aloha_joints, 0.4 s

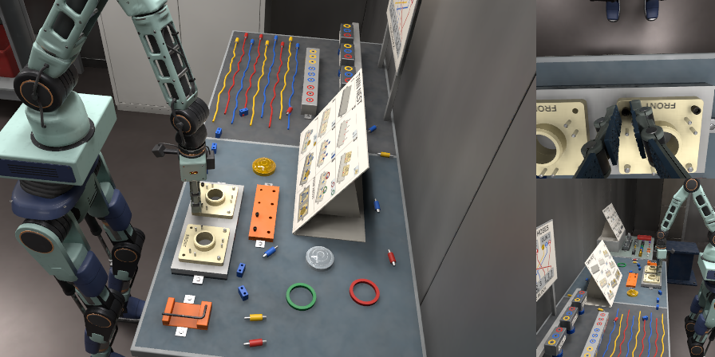R joints 1 28 -8 134 11 19 -32, 363 -49 66, -1 0 -100, -23 97 0, 16. Torso joints 452. Base. Camera 588 -889 1001, -4 71 -70, 99 9 4
[0.017, 0.494, -0.140, 2.343, 0.195, 0.324, -0.562, 0.11, 0.452, 0.000, 0.000, 0.000]

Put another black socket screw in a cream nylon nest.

[0.001, 0.457, -0.154, 2.344, 0.184, 0.360, -0.550, 0.14, 0.452, 0.000, 0.000, 0.000]
